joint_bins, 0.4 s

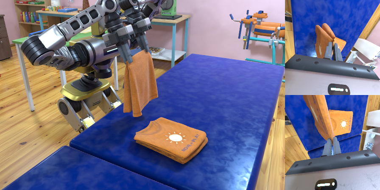R joints 126 53 -81 115 -71 100 -37, 379 -191 307, 36 8 -93, 91 20 37, 7. L joints 145 7 -98 96 123 -88 7, 342 -31 307, 36 8 -93, 91 20 37, 6. Torso joints 230. Base. Camera 1006 -915 615, -55 71 -43, 79 61 -1

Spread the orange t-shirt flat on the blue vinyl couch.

128 128 128 128 128 128 128 16 128 128 128 128 128 128 128 13 128 130 128 126
